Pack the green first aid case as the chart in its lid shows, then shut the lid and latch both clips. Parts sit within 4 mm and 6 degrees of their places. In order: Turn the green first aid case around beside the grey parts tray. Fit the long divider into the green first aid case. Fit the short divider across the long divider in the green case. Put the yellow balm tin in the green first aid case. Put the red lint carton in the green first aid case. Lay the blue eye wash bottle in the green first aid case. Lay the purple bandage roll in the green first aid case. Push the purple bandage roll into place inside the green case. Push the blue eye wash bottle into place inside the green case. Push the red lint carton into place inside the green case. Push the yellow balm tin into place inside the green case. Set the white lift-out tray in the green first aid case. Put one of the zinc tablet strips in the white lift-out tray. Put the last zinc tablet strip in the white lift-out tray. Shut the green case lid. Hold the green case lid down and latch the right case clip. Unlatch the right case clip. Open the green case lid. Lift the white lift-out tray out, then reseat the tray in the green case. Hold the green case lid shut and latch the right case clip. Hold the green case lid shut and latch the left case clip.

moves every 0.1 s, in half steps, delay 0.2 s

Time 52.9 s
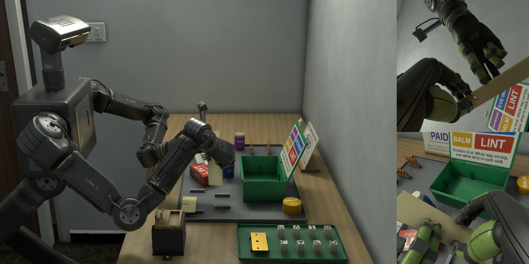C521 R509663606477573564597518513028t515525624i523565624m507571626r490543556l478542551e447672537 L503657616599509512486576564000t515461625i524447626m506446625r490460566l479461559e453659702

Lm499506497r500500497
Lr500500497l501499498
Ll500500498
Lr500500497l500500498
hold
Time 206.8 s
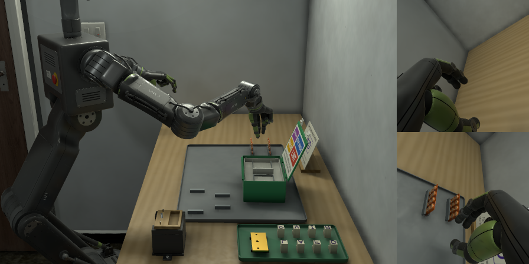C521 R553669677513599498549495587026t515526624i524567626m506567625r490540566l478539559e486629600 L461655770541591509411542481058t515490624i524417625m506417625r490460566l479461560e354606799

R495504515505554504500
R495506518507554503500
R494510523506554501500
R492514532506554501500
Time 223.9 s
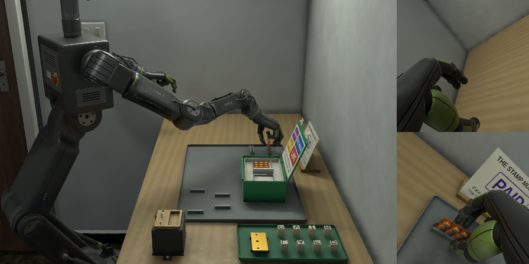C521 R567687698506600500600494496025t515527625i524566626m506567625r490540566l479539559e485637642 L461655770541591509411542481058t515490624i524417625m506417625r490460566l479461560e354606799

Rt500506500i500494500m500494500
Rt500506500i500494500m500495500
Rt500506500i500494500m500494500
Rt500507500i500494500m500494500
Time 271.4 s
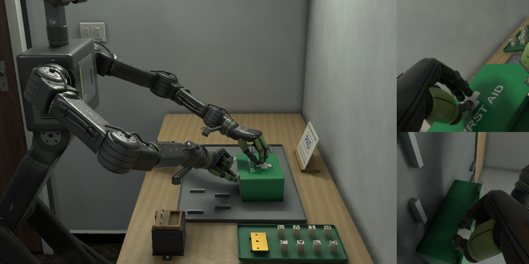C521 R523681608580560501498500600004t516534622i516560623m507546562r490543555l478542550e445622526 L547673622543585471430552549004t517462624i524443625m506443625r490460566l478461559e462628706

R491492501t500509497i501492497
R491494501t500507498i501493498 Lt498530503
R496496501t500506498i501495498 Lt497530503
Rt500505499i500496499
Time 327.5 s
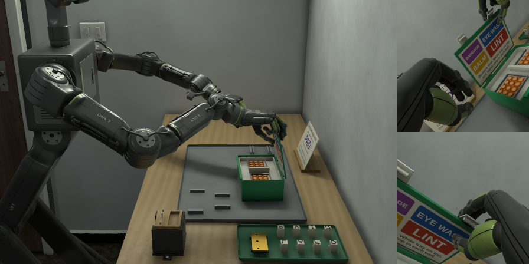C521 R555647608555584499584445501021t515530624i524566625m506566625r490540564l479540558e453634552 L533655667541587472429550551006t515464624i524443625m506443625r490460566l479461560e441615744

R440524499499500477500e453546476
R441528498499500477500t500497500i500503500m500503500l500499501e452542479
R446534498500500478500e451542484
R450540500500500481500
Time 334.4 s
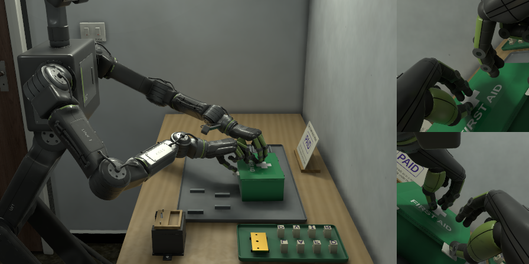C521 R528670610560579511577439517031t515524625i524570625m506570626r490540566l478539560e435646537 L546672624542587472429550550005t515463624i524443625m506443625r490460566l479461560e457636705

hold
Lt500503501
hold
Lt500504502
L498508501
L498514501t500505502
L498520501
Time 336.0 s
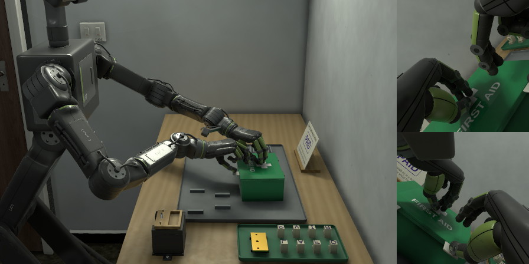C521 R528670610560579511577439517031t515524625i524570625m506570626r490540566l478539560e435646538 L546674623543586471430551550000t516456622i524443625m506443625r490460566l479461560e457638704

L494536502t500526505
L494538502t500528505
L494540502t500530506
L494540502t500533506
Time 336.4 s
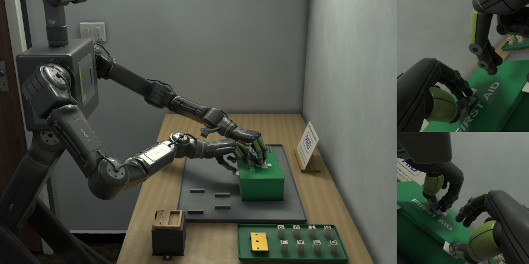C521 R528670610560579510577439517031t515524625i524570625m506570626r490540566l478539560e435646538 L546674623543585471430552550000t515455621i524443625m506443625r490460566l479461560e456638704

Lt500535507
Lt501538507
Lt501540506
Lt502542505
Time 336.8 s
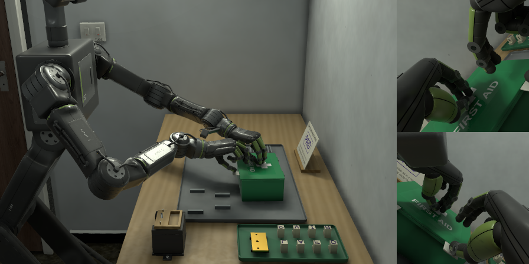C521 R528669610560579510577439517031t515524625i524570625m506570626r490540566l478539560e435646538 L545674623544585471431553549000t514454621i524443625m506442625r490460566l479461560e456639704

Lt503543505
L495542503t503544505
R502506499
R499510498 Lt504543505
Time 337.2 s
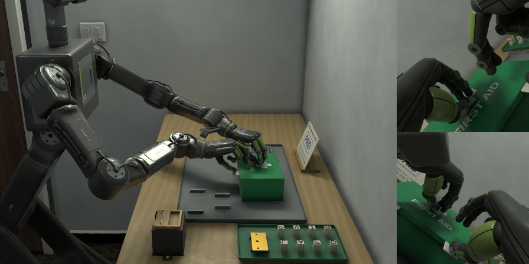C521 R528669610560579511577439517031t515524625i524570625m506570626r490540566l478539560e435646538 L546674623544585471431553549000t514456622i524443625m506442625r490460566l479461560e456639704

R499514498502498499500
R499514498502498496500 Lt505543504
R497512499501500494500 L492546503t505543504
R497510499501500494500
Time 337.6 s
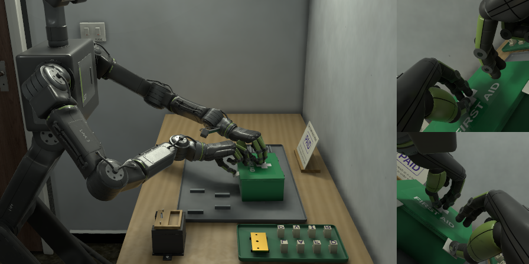C521 R528672610561578512576438517031t515524625i524570625m506570626r490540566l478539560e433648538 L546674623544585470431553549000t515456622i524443625m506442625r490460566l479461560e456639704

R500512500502500492500 Lt505543505
R502512499502500492500 Lt506543505
R502512499502500492500
R504508499502500492500
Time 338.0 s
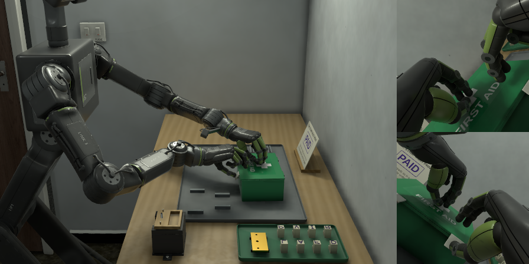C521 R527675610565575512573434516031t515524625i524570625m506570626r490540566l478539560e430651539 L546674623544585471431553549000t515456621i524443625m506442625r490460566l479461560e456639704

R504510499501500494500
R504508499501500494500
R503506498501500497500e500500500 Lt506543505
hold
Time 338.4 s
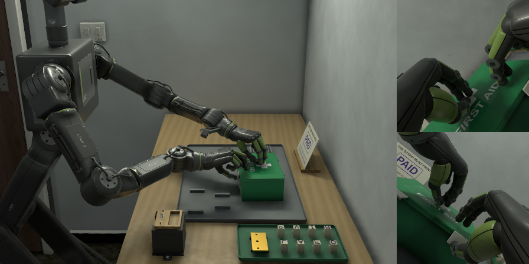C521 R528676610569571513569430516031t515524625i524570625m506570626r490540566l478539560e428653541 L546674623544585471431553549000t516456621i524443625m506442625r490460566l479461560e456639704

R503500498 Lt507544505
hold
Rt499500499
R506500498 L491544501
R509500499
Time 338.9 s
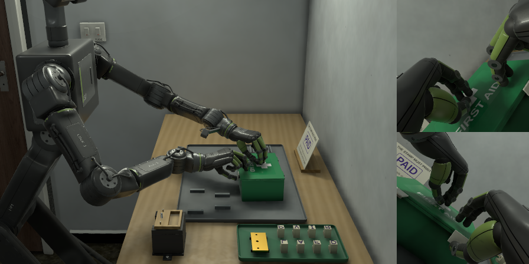C521 R528676610569571513569430516032t515523625i524570625m506570626r490540566l478539560e429653540 L546674624544585471431553549000t516456621i524443625m506442625r490460566l479461560e456639704

R511500498t499500500
R511500498 Lt506543504
R513500498 Lt505543504
R512500500
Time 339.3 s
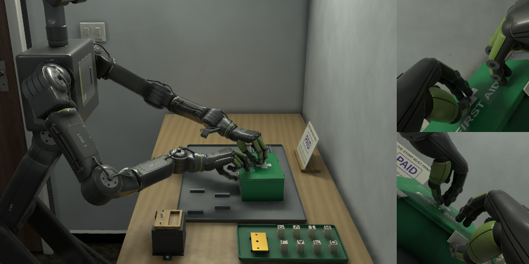C521 R529676610569571513569430516033t516522624i524570625m506570626r490540566l478539560e430653541 L546674624544585471431553549000t516456621i524443625m506442625r490460566l479461560e456639704

R511500498t498503500
Rt498505500 L490542499t504543506
L490544499t504542506
Rt498507500
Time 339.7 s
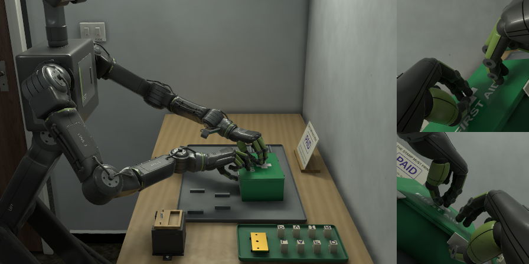C521 R530676610569571514570430516036t515519624i524570625m506570626r490540566l478539560e430652541 L546675624544585471431553549000t516456620i524443625m506442625r490460566l479461560e456639704

Lt504541506
Rt499508500 L491546501
Rt499508499
Rt499509499 Lt504540507
hold
Rt498509499 Lt504540507
Rt498510499 L491546501t504540507
Rt499510498 Lt504540507
R509502496t499511498 Lt504540507
R505502497
R501500497 L494544502
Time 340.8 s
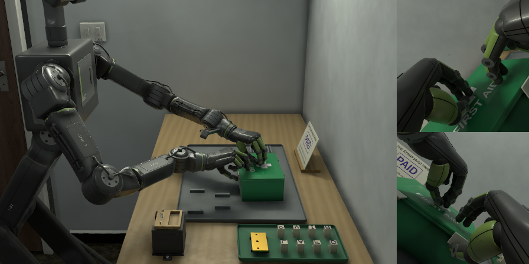C521 R529676610568572514570430516033t515522625i524570625m506570626r490540566l478539560e430652541 L546675624544585471431553549000t516454619i524443625m506442625r490460566l479461560e456639704

R498498497501502497500 L496542501t504540507
R494496499 L496538501
R488494500499500498500 L497532499t503539507
R486492500t499504499 L497526499
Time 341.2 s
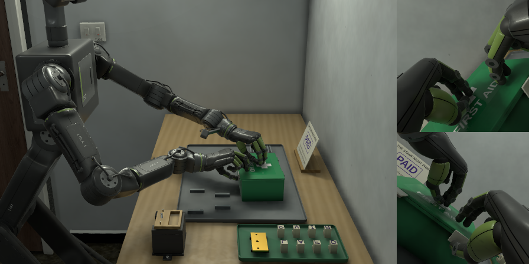C521 R528677610569571513570430515029t515526624i524570625m506570626r490540566l478539560e429653541 L546675624544585471431553549000t516455619i524443625m506442625r490460566l479461560e456639704

R483490499t500498500 L496518501t503537507
R484490501501500502500t501494501 L494510502t503535506
R487490502t501493501 L494500502t502532505
R488492500 L492492503
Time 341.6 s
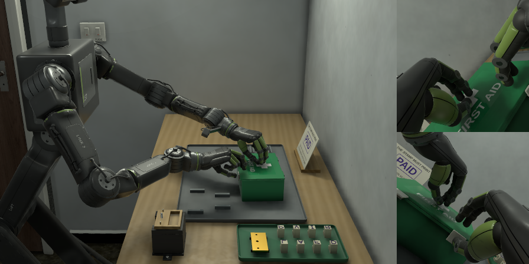C521 R526675610569571513569430515025t514530623i524570625m506570626r490540566l478539560e427653539 L547673623543586471430552550003t517461622i524443625m506442625r490460566l479461560e457637704

L492486503t500524503
R497498502498500501500 L495486503t499516502
Rt500499500 L497492502t498508501
Lt498499500
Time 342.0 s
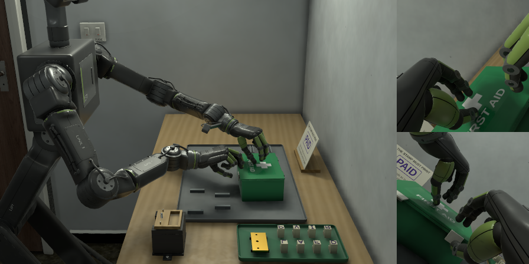C521 R524674610569571513570430515031t515524624i524570625m506570626r490540566l478539560e427653538 L546670623542586472430550550024t518481627i524443625m506442625r490460566l479461560e458635706

Lt497494500
Lt497490500
Lt498487499
R497496499 Lt499486498
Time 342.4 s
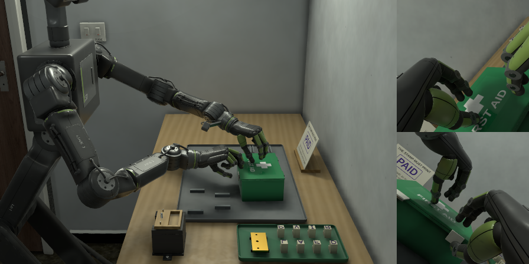C521 R524674610568572512570430516031t515524624i524570625m506570626r490540566l478539560e427653538 L546669623542587473429550550024t516481627i524443625m506442625r490460566l479461560e458635706

R497490495 L497492499t500488497
R498482489 L497484502
R499472484 L497476509
R498466479e508478476 L495474522
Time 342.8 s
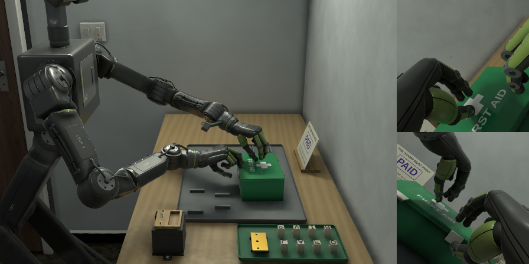C521 R524673609568572513570430516031t515524624i524570625m506570626r490540566l478539560e427652537 L546669623542587472429550550008t515466625i524443625m506442625r490460566l479461560e458635706

R500464478500498500500 L490476533500498500500
R505468482499496503500t500503501i500497500m500496500 L487482538499494498500t500504500i500496500m500496500
R519478490497488507500t500504501i500495500m500494500 L477492530498488497500t500513500i500487500m500487500
R534490497496478512500t500504500 L466500520498482494500
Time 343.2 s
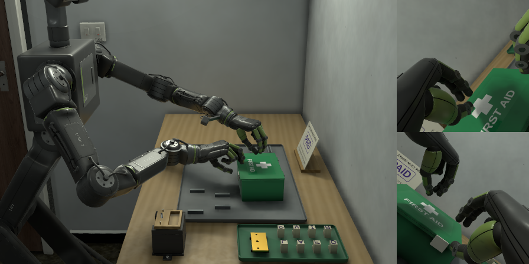C521 R524666605568572513570431516031t515524624i524570625m506570626r490540566l478539560e428647531 L545664628542587473429550549006t515464624i524443625m506442625r490460566l479461560e456634712

R543496500495474515500t500506500i500495500m500494500 L461504514497476492500
R546496501494472516500t501504499i500499500m500498499r500501500 L459504510497472492500
R544498502494472516500t502516495i499493498m500493497r500501499l501501498 L459504510497472492500e457552485
R545496504495472515500t501504499i499498500m500497499r500501500l501500499 L459506510497474492500
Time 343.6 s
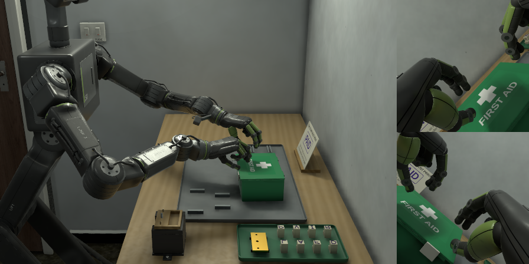C521 R532665605559579520573438530019t515529625i524564625m506563626r490540566l478539560e438635528 L538664633550584478425554537031t515476624i524430625m506430625r490460566l479461560e447646712

R541498511497474514500t501516495i499491498m499491497r500500498l500501498 L462506511497476492500
R537498519498480511500t499494503i500501501m500501502r500500501l500500501 L466506510497476492500
R525502531497488507500t499497502i501497500m500499501 L476508507498484494500
R515506545t499495501i500501500 L488510503
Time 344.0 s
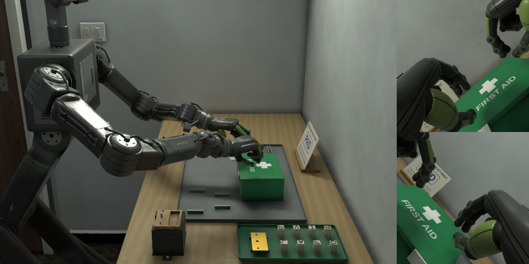C521 R541666606545585527571447547001t516541621i523558624m506556623r490540565l479539558e450619530 L530665635558581486422559521032t515477624i524430625m506430625r490460566l479461560e438655709

R509512554t502516494i499491497m500491496r500500498l500500498 L496508501
R509512557t500503500i499500500m500499500r499500500l500499500 L498504501500500500500
R508508548t501513496i499495499m499494498r500500498l500500498
R505506537t502517492i498492497m499493496r500500497l501500497e516506535
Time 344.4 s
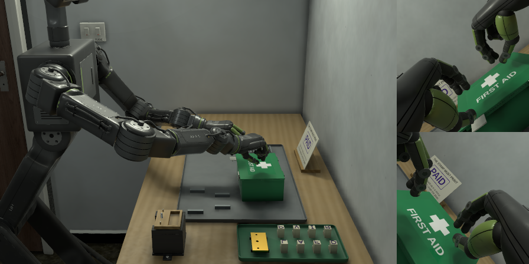C521 R545668616542586528570449550000t516543621i523555623m506553623r490540565l479539559e455620539 L528667636560579489422561517032t515477624i524430625m506430625r490460566l479461560e436657707

R503504522t500496502i501502501m500502501r500500501l500500501
Rt499490503m501505502l500500502
Rr500500502l500500502
R497496499t499494502r500500501l500500501
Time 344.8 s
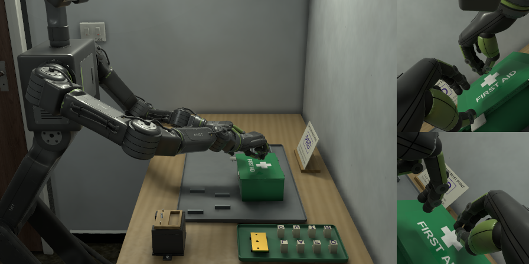C521 R546669623543586528570449550000t516545622i523556624m506553623r490540564l479539558e457621544 L528667636560579489422561517032t515477624i524430625m506430625r490460566l479461560e436657707

hold
hold
R497506499 L498504501
R497512499498502501500 L498508501
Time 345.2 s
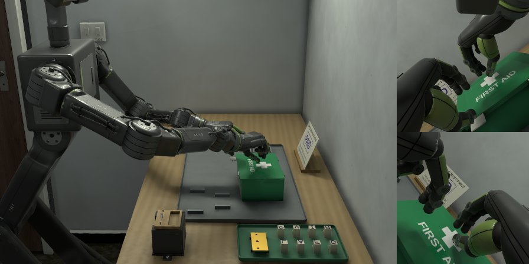C521 R546669623543586528570449550006t515536625i524557625m506557625r490540566l478539560e457621544 L528667636560579489422561517032t515477624i524430625m506430625r490460566l479461560e436657707

R496516498 L496508501
R499514498 L496506501
R497512499
R496508501
